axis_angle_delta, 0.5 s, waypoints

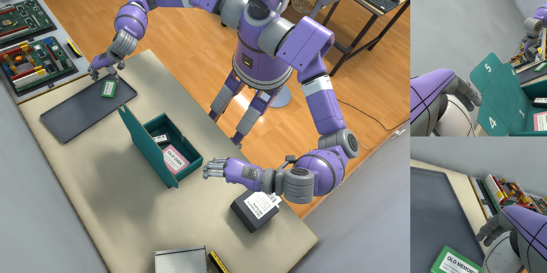R 473 -384 75, 0 0 -100, 64 -77 0, 68, tips 15 5 125, 21 88 125, 4 88 125, -12 89 122. L 516 255 250, 20 -42 -88, -38 80 -47, 61, tips 15 -9 124, 21 -85 126, 4 -85 125, -13 -85 122. Base. Camera 799 361 960, -42 -27 -87, -68 73 10

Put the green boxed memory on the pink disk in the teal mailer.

right position: 0.3 0.3 -5.5; rotation: -0.05 -0.07 1.00 1.1; gripper: 6.8; thumb: 0.0 0.0 0.0; index: 0.0 0.0 0.0; middle: 0.0 0.0 0.0; ring: 0.0 0.0 0.0
left position: 0.0 0.0 0.0; gripper: 6.0; thumb: 0.0 0.0 0.0; index: 0.0 0.0 0.0; middle: 0.0 0.0 0.0; ring: 0.0 0.0 0.0
base: 0.0 0.0 0.0
